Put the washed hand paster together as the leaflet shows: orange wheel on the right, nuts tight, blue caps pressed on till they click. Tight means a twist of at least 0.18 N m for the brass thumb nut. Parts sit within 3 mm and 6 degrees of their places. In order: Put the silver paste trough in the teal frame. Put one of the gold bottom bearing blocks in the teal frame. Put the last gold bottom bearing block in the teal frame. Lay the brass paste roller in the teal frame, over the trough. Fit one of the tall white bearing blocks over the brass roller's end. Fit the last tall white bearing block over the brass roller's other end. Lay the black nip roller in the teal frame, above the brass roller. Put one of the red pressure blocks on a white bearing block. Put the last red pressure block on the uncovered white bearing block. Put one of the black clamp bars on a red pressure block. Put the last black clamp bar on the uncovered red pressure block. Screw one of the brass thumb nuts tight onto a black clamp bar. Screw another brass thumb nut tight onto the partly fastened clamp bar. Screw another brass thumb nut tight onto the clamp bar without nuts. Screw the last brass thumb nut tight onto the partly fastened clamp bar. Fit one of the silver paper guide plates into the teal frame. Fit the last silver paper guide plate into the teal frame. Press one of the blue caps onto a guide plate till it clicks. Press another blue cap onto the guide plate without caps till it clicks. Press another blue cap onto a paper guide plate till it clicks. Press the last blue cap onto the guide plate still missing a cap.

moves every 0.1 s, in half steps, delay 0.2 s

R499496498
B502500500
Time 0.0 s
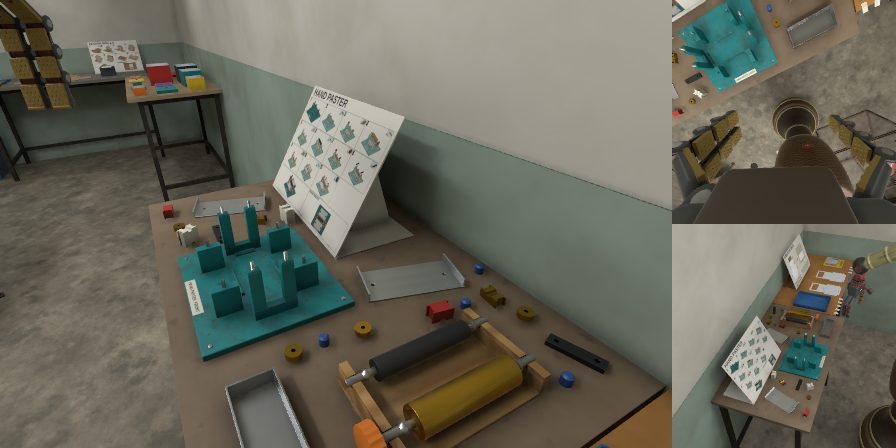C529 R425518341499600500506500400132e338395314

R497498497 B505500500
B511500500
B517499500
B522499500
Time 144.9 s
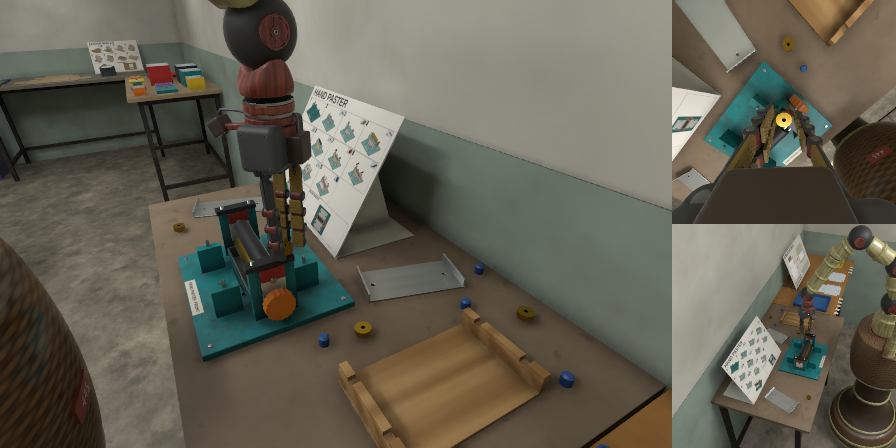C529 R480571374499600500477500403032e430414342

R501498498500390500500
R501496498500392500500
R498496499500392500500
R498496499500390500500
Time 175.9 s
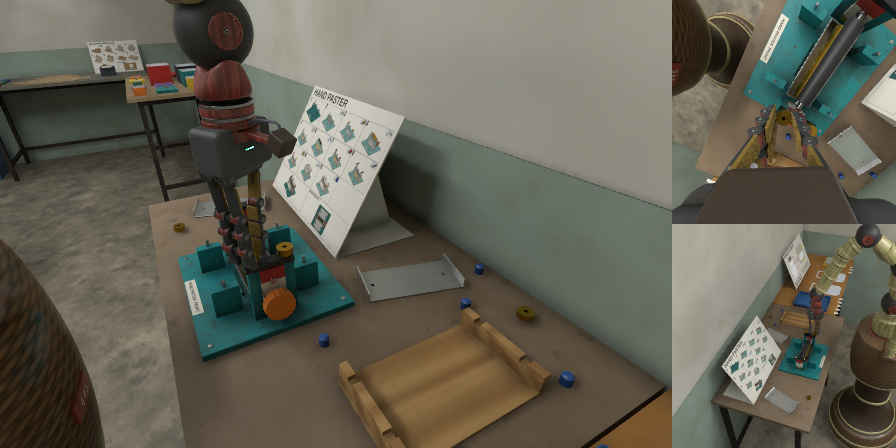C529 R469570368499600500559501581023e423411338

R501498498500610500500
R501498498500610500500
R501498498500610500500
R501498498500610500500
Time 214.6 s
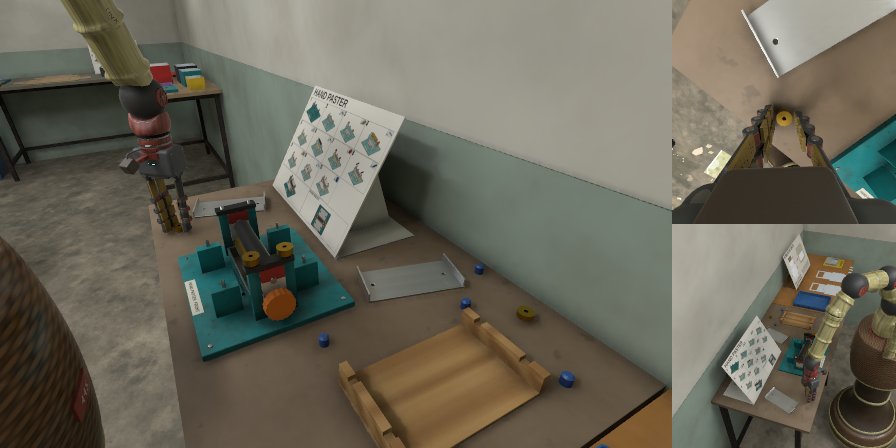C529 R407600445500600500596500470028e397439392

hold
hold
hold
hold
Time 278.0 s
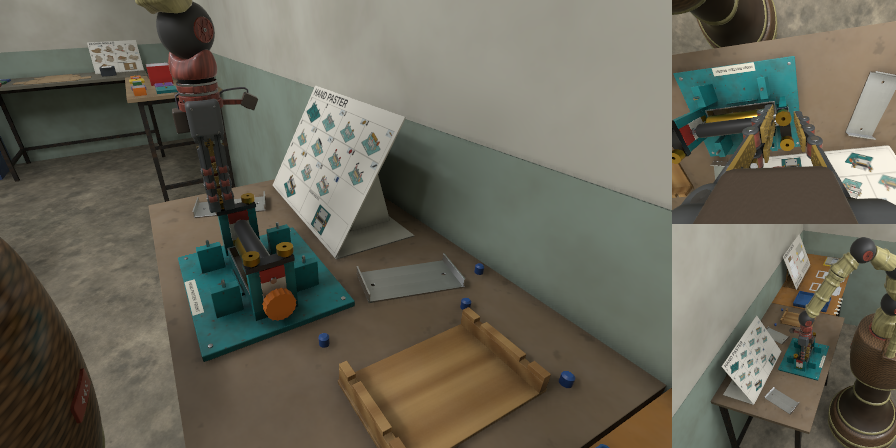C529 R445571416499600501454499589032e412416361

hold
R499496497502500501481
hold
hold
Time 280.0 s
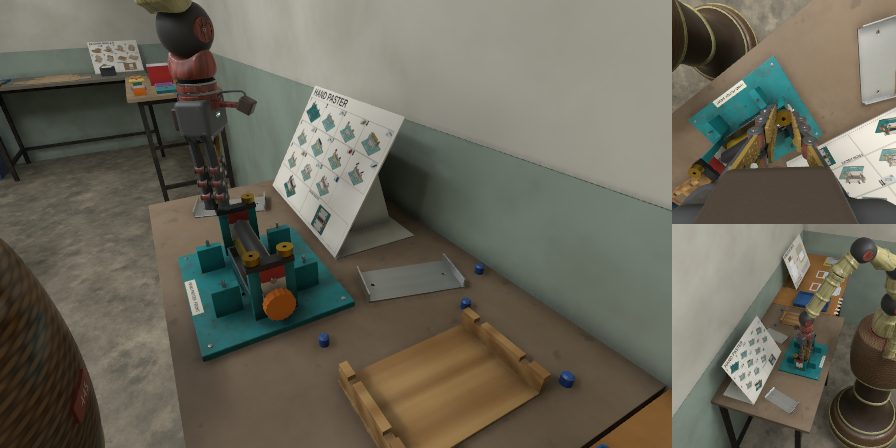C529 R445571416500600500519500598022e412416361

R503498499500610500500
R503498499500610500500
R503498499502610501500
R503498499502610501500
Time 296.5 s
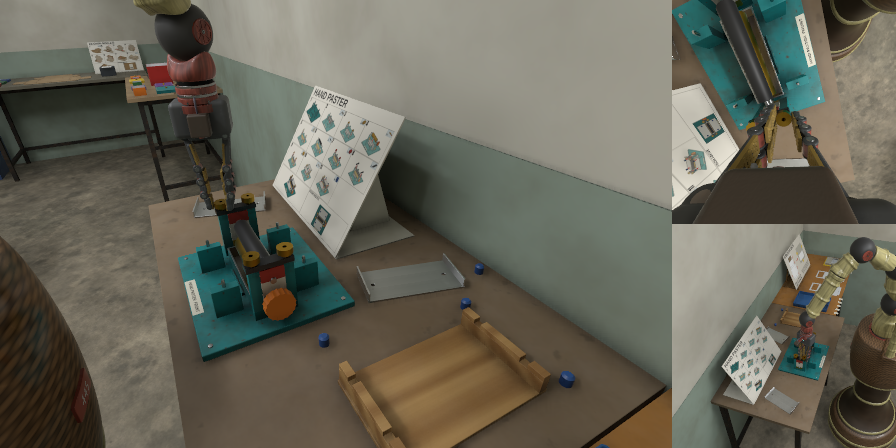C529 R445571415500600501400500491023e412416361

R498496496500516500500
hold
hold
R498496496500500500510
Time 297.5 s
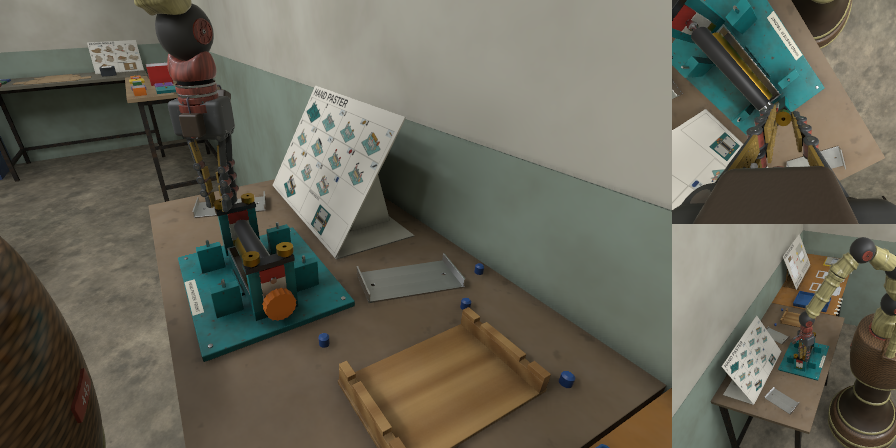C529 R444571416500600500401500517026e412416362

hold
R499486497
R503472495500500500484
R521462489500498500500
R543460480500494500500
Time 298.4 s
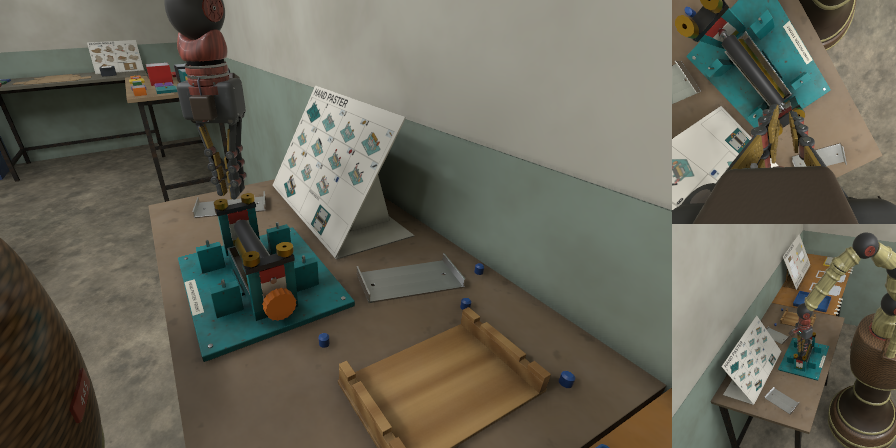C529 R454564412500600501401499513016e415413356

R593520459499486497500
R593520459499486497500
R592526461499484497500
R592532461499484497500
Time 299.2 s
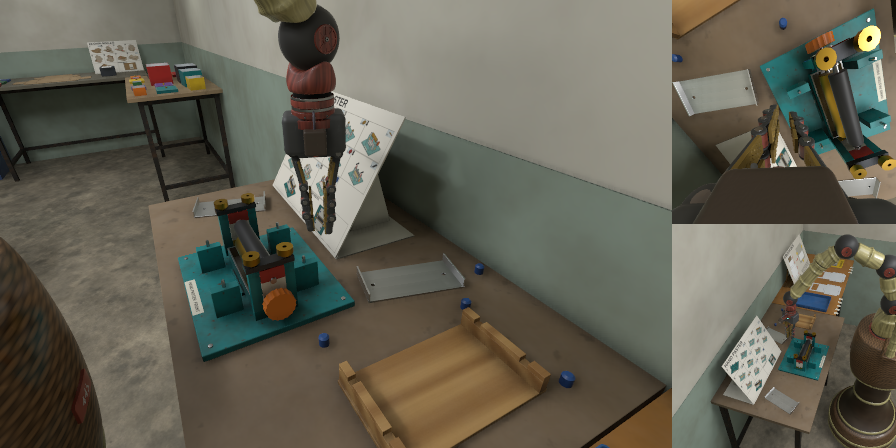C529 R495575395499600500400499491016e440425354

R543542480499492497500
R526538488499494497500
R513528494501496498500
R504516498501498498500
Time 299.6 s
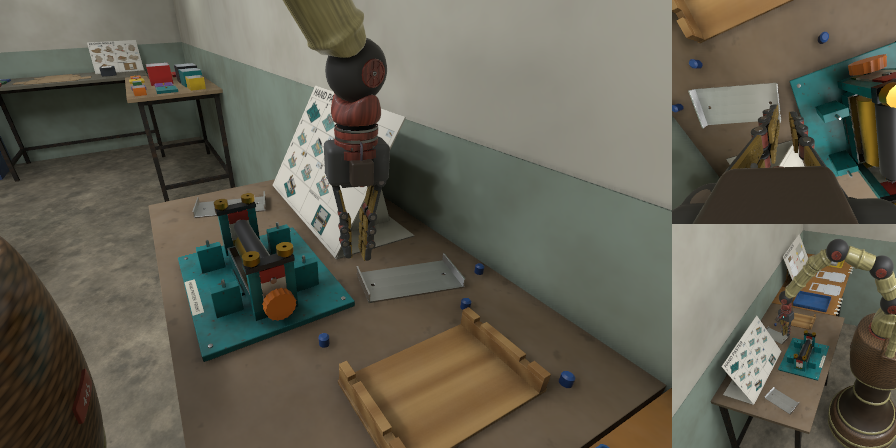C529 R509585389499600500401499484016e451434354

R501504498
hold
hold
hold
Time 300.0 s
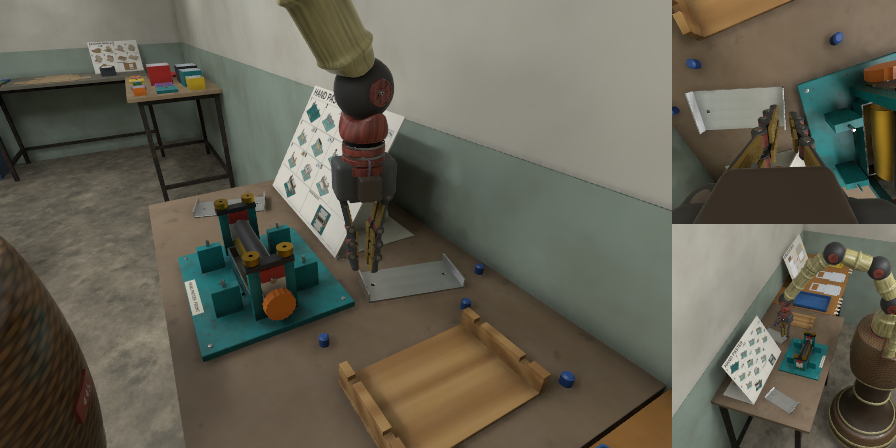C529 R511590389499600500402499482016e453438354

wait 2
R498506496501498498500
R499518494
R499528494500498500500
R500532496
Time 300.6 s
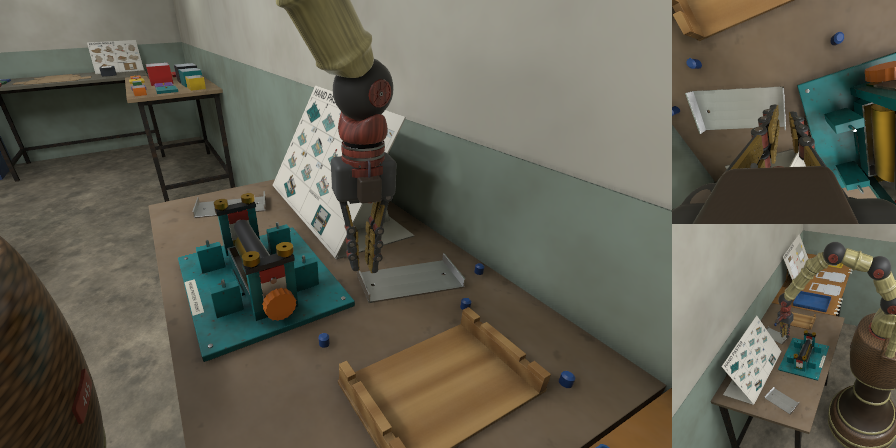C529 R511591389500600500402500481016e453438354

R499530497
R499526497
R500516500
R498508499
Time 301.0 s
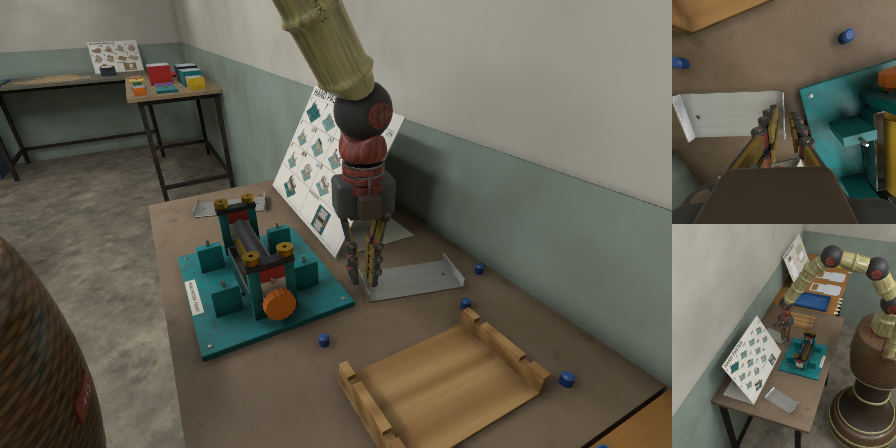C529 R510598388500600500402500480016e456443356

hold
hold
hold
R498502496500500500484
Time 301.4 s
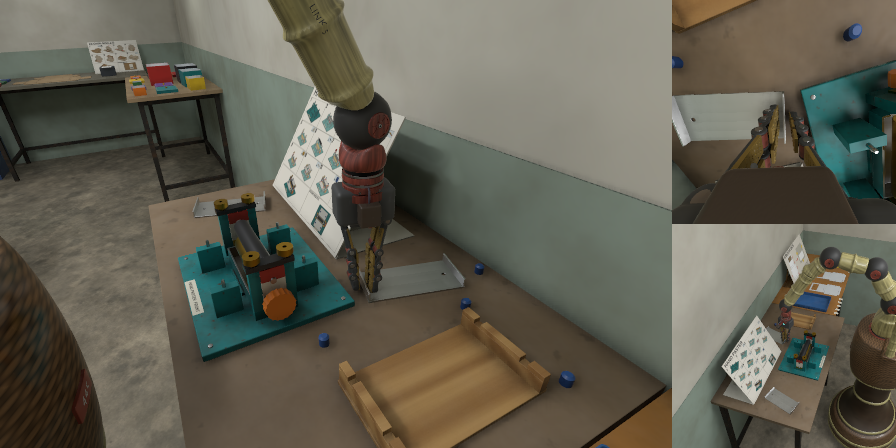C529 R511600388500600500402500480016e457445357

hold
hold
hold
hold
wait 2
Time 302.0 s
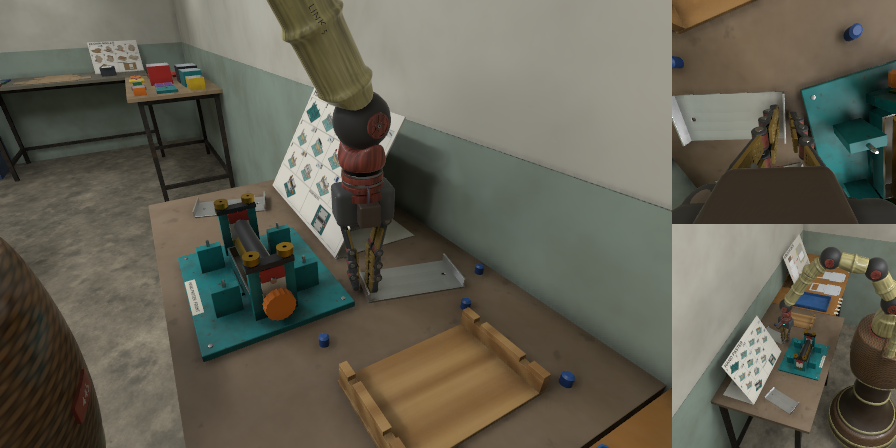C529 R511600388501600500402501481014e457445356

hold
hold
hold
hold
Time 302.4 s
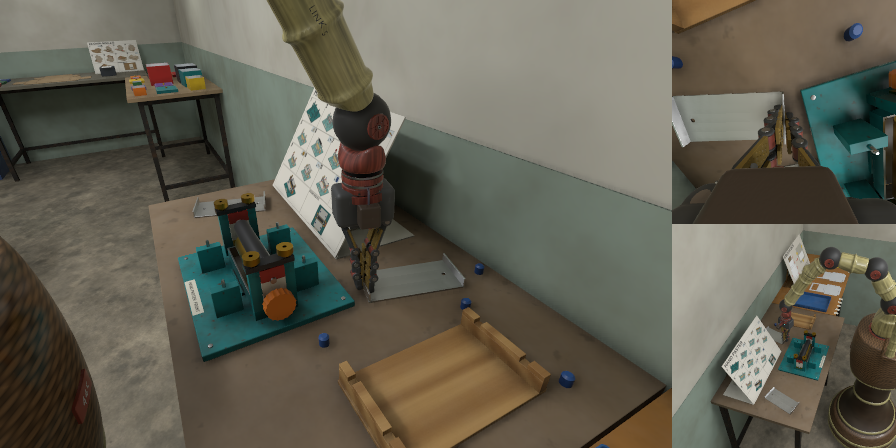C529 R511601388501600500402501481002e457445357

hold
hold
hold
R498484499
R498468496
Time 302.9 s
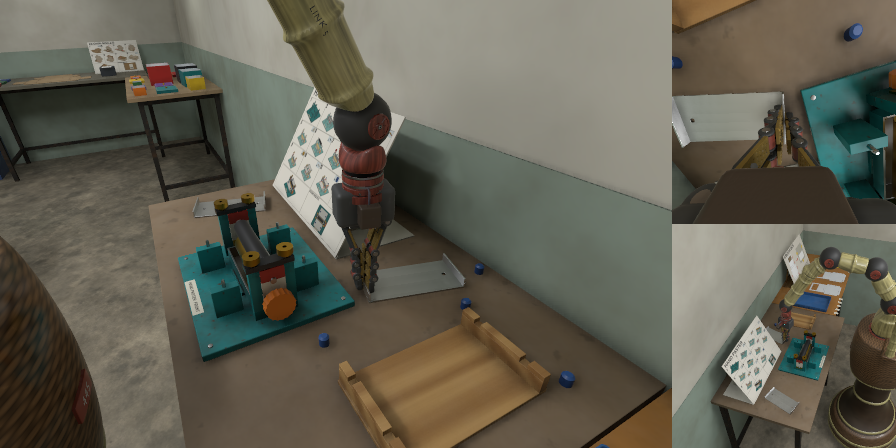C529 R511601388500600500402500480002e457445357

R498438485
R494414471500494500500
R490404452500464500500
R484412434500430500500
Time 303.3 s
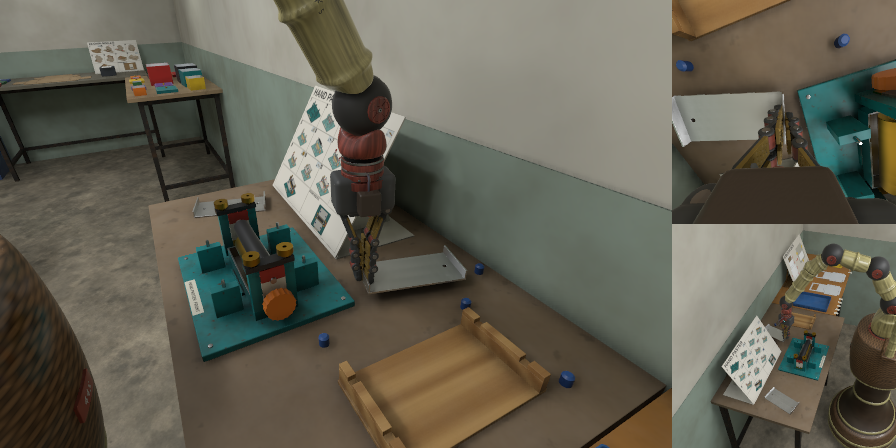C529 R510593386500600500402500480002e455440355

R480424429500410500500
R476434436499402502500
R466438453499400502500
R453440473500400500500
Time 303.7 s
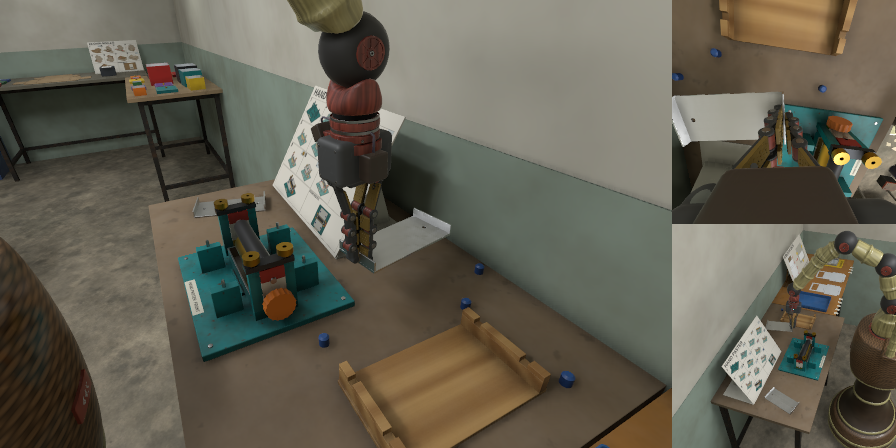C529 R507575373500600501426501433002e446425344

R445452506501398498500
R439466538501400498500
R444484557500410500500
R453500561502422501500
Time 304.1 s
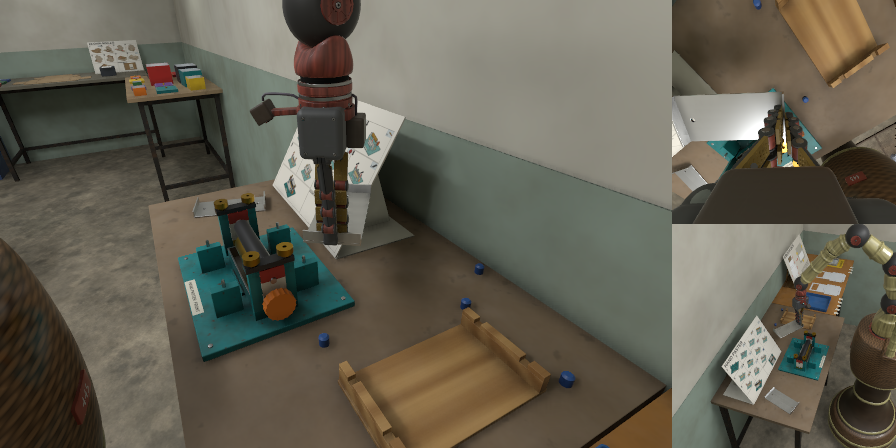C529 R496564371499600502493502400002e436416338

R468524544503446502500
R481542523504470500500
R490550508503486499500
R497548501
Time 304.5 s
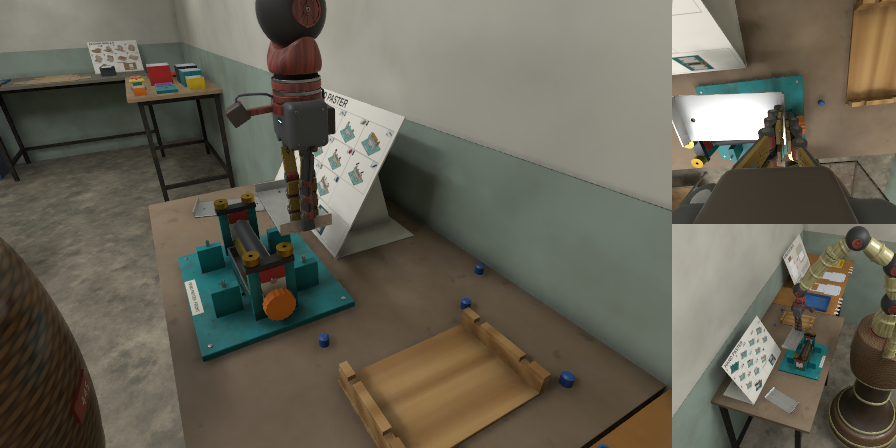C529 R488567382498600501541501409002e432415344

R498536499
R498518499
R498504499502500501500
R498498496
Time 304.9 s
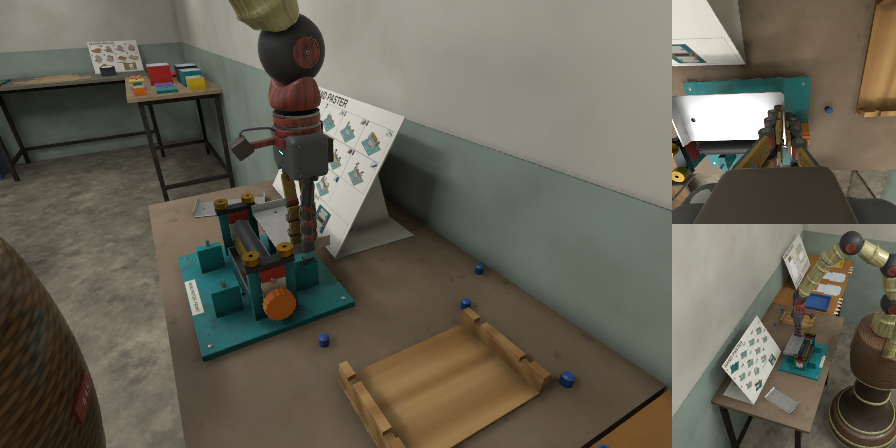C529 R487577383499600501544502410002e436421348

hold
hold
hold
hold
hold
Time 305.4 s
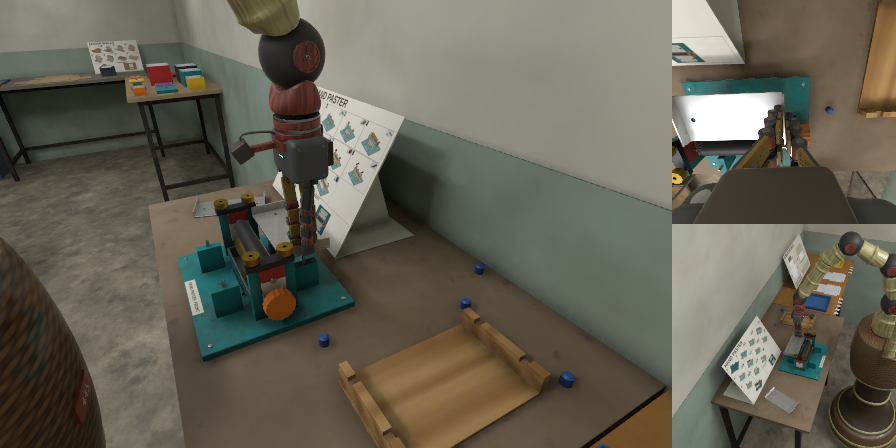C529 R487578383498600501544502410002e437422348

R498502499
R500508500503500499500
R501512498
R499510497
R498508496
R498508499
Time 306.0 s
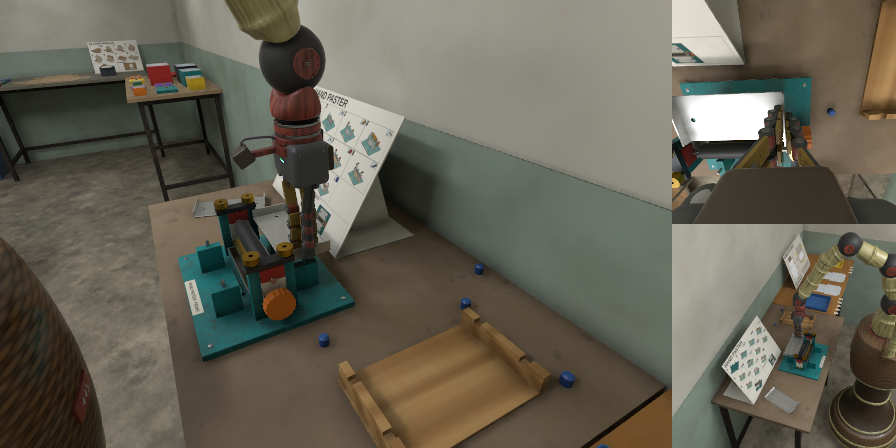C529 R487580383499600502544502410002e438423349

R498510499
R499510497
R499508497
R499506497
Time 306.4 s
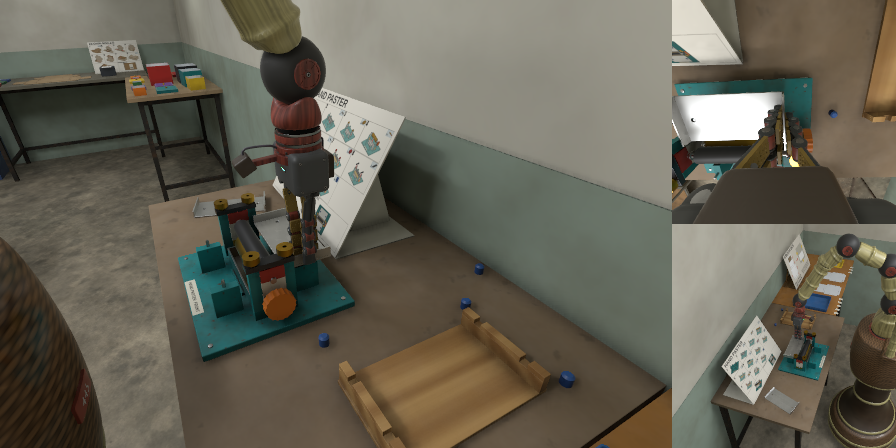C529 R487583383499600502544502410002e440425350

hold
R498498499500500500510
R498496499500500500506
hold
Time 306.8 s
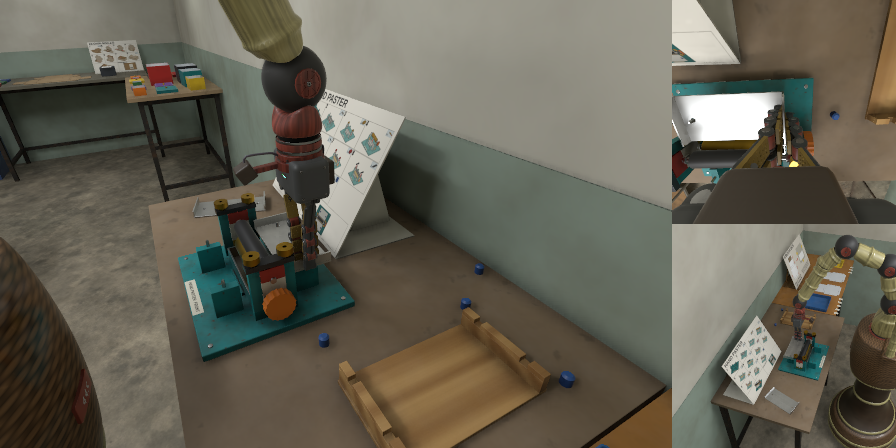C529 R487585383499600502544502410002e441426350

hold
hold
hold
hold
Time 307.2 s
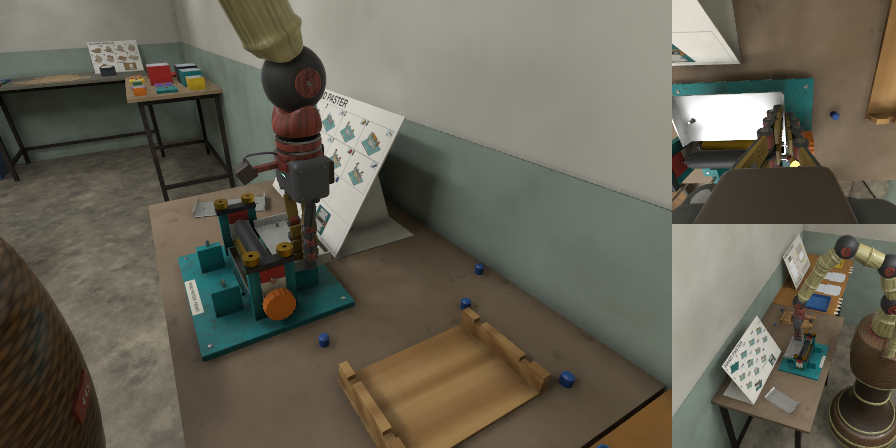C529 R487585383499600502544502410008e440426350

hold
R499486497
R497472501500500500504
R492456516500498500500
R486452538500494500500
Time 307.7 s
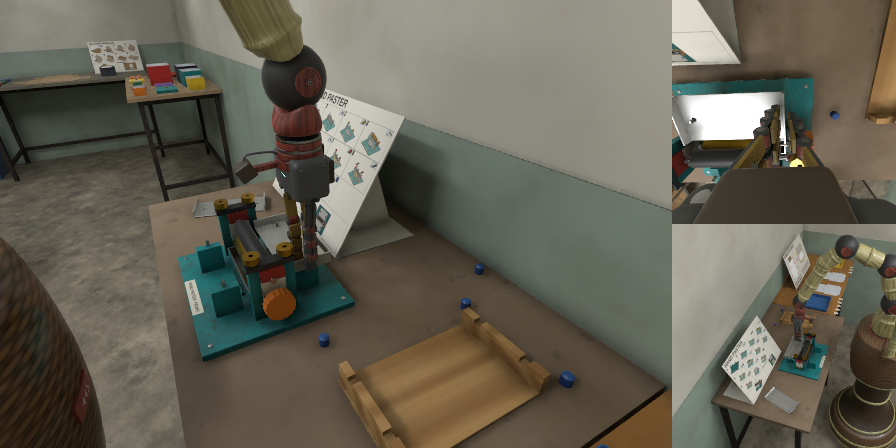C529 R487584383498600502544502410012e440426350

R478464566501484498500
R469482589500472500500
R468492598500466500500
R466496597500464500500
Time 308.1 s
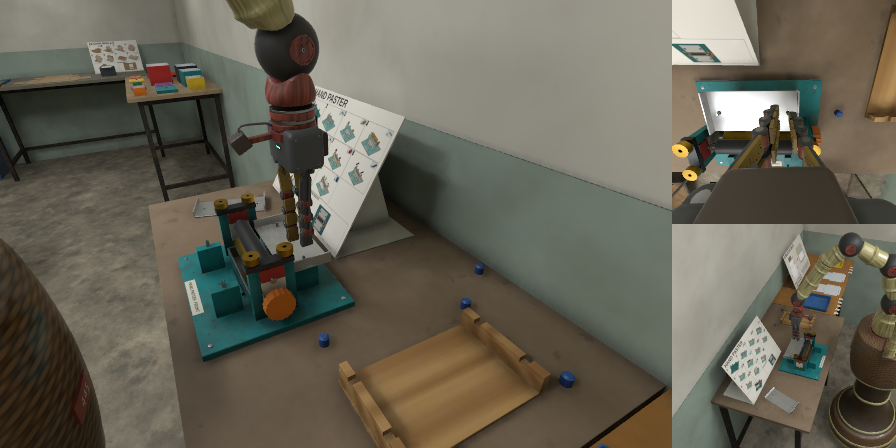C529 R485576392499600502549502413016e435422352

R466498589501464498500
R466500585503462499500
R468500583503462499500
R468502583502464501500
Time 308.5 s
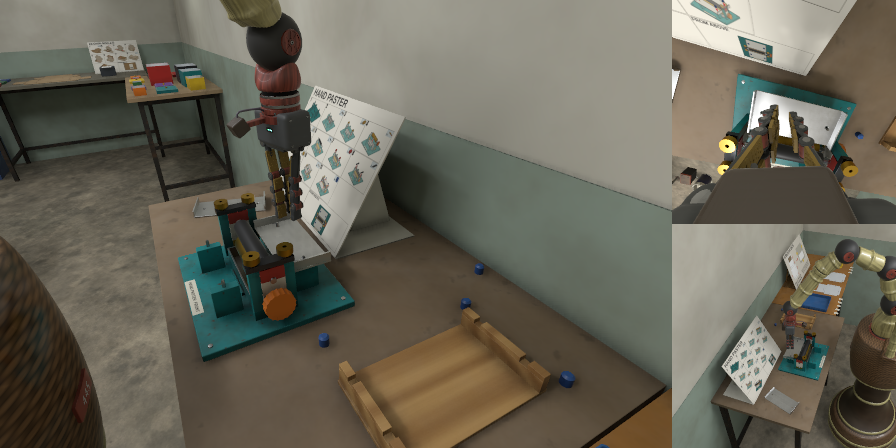C529 R478576413500600500570501429016e431425363

R468504583502464501500
R468504583503462499500
R467504581501462498500
R465504580501464498500
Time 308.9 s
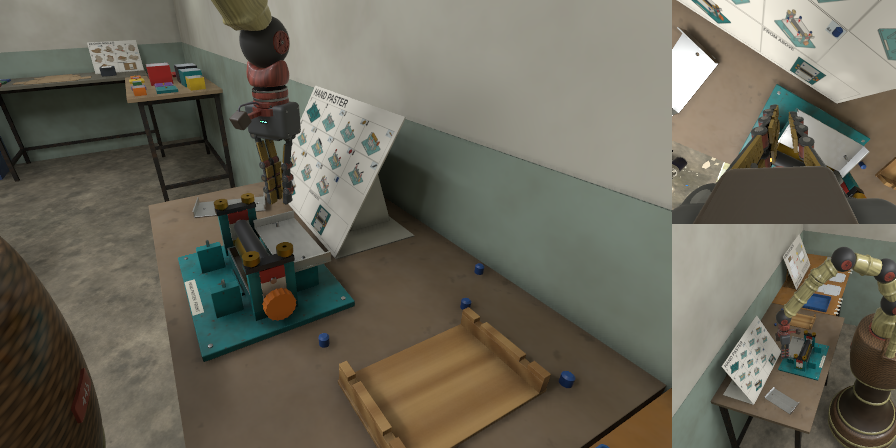C529 R471577432499600500587501451016e428430373

R466506582502464501500
R465508584502464501500
R462514585501464498500
R461516586501464498500
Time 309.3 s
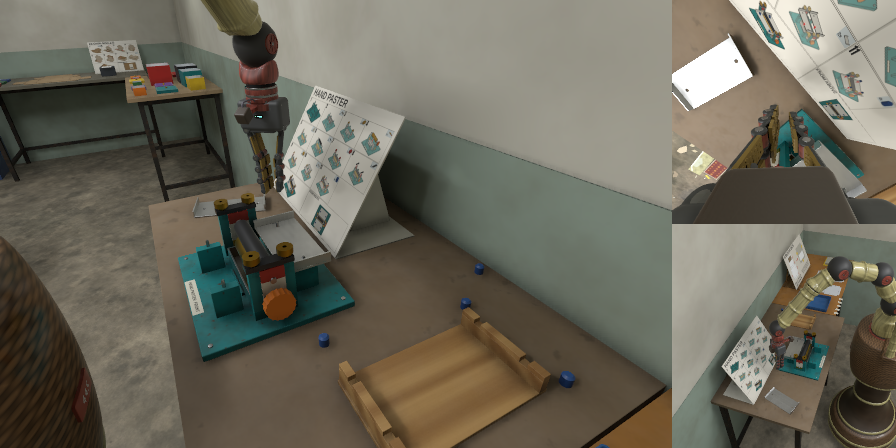C529 R464579450500600500597500477016e424436383

R463520578502468501500
R468522567502472501500
R477524549503480499500
R483524534503486499500
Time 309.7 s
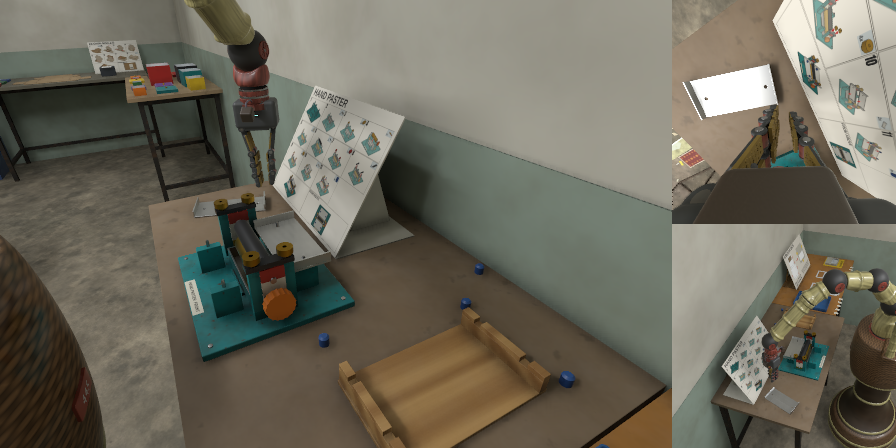C529 R456583469500600499600500503016e421446395

R491520515503492499500
R495514504
R498504499
hold
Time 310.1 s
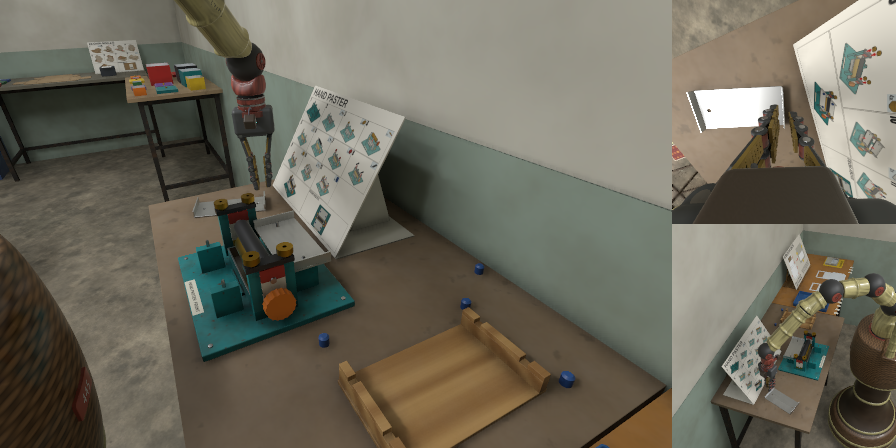C529 R452589478500600499599500515016e419453400

hold
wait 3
R499506497
R497516498500498500500
R497526498
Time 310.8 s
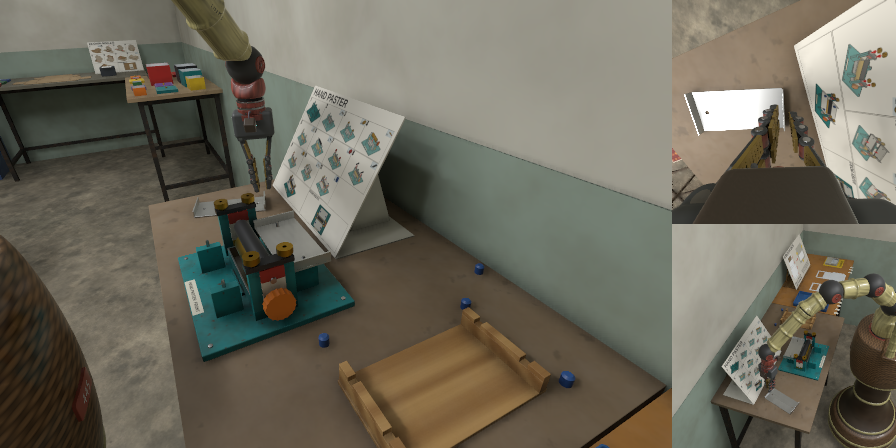C529 R452590478500600500599500515016e419454400

R498530499
R499528497
R499524497
R499514497
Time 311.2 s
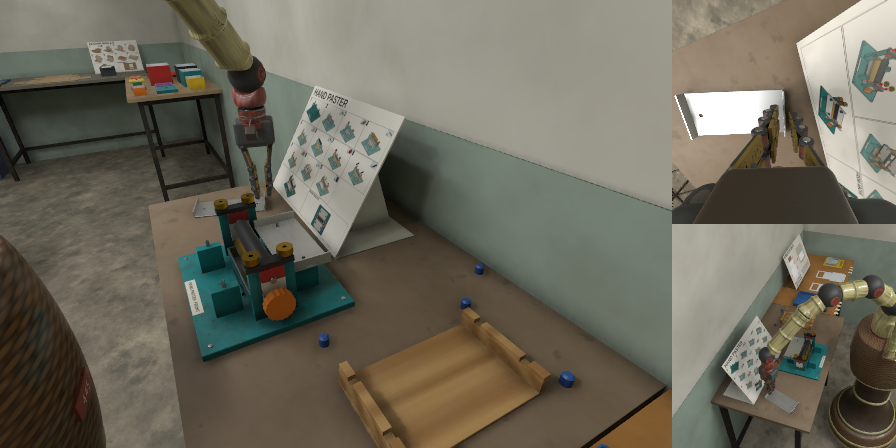C529 R452596478500600500599500516016e420458402

R499508497
hold
hold
R498498496500500500484
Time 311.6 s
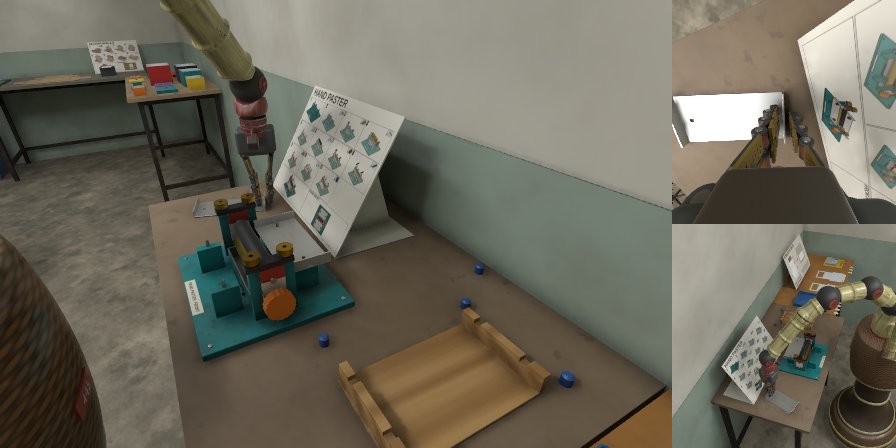C529 R452600478500600500599500516016e420461403

hold
hold
hold
hold
R499496497
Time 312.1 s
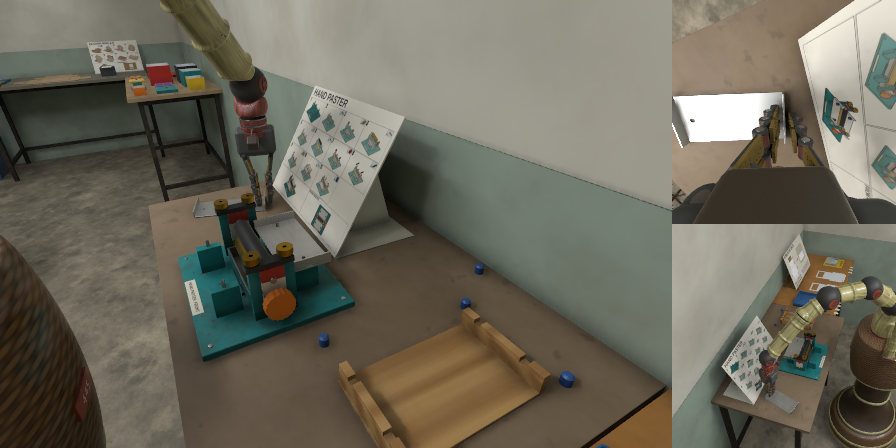C529 R452601478500600500599500516011e420461403

hold
hold
hold
hold
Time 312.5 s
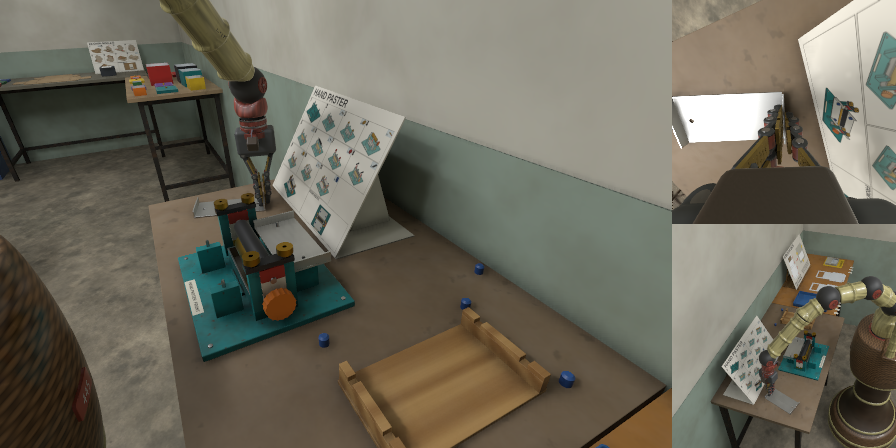C529 R452601478500600500599500516002e420461403

hold
hold
R499482497
R499466497500496500500
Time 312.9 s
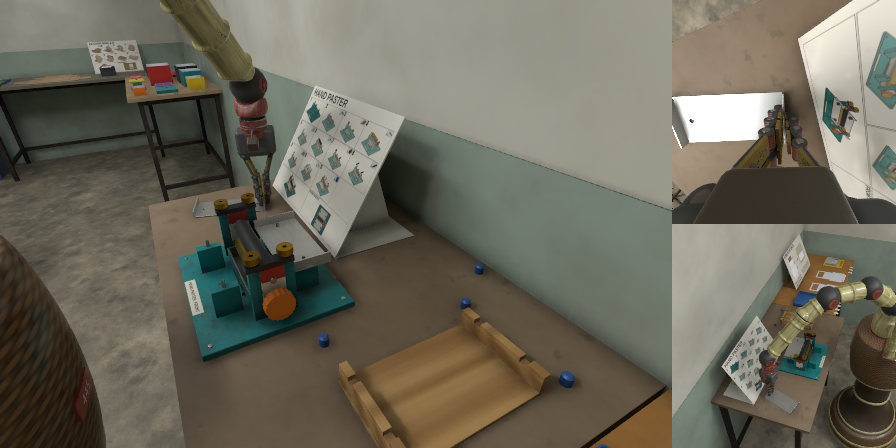C529 R452601478500600500599500516002e420461403

R498440492500482500500
R494416482500466500500
R490394463500448500500
R485388441499434502500
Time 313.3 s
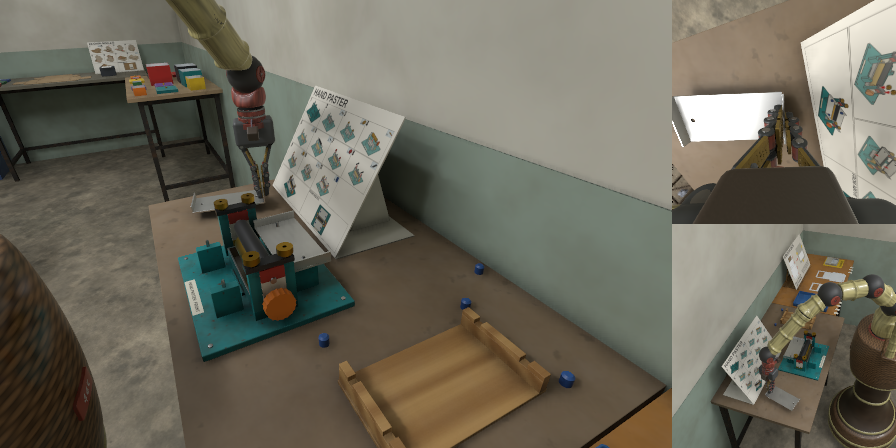C529 R452593477501600500597499525002e419457401

R482396419496426502500
R479414400496420502500
R477434389496418502500
R476448382496418502500
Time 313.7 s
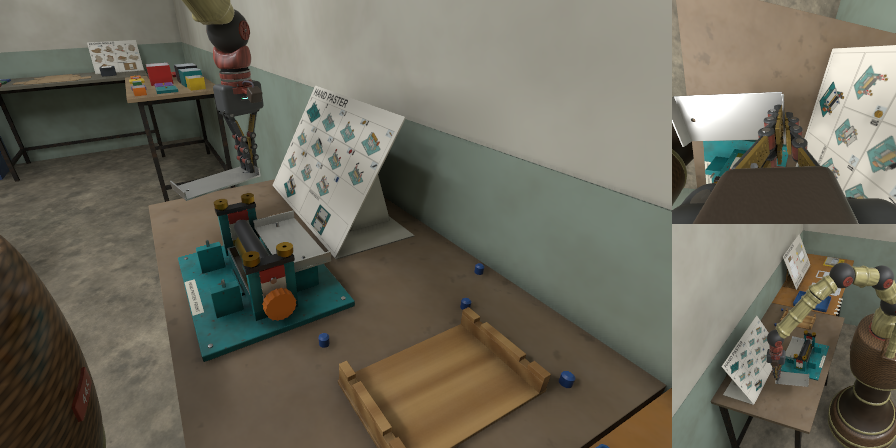C529 R448571463501600501572499569002e415436389

R476464375494416501500
R476476370494416501500
R478488371496422502500
R479496377496428502500
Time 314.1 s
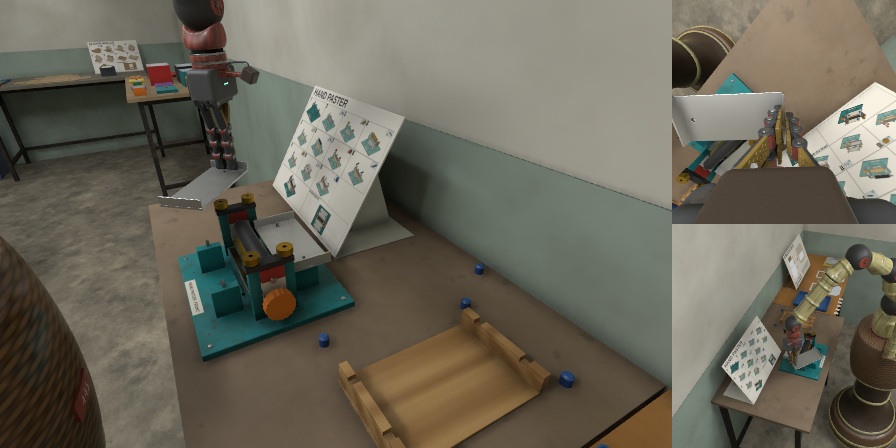C529 R443562438500600500518500598002e410419371

R479506389496438502500
R482516407496450502500
R488532436496466500500
R494544464496480500500
